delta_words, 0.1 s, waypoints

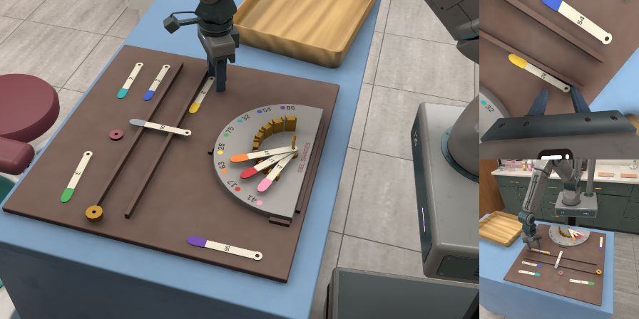R -36 752 976, 1 100 0, -32 1 95, 45. Camera 1657, 1 71 70, 100 -2 0

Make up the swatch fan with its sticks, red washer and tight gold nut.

R right 5 near 3 ccw 12
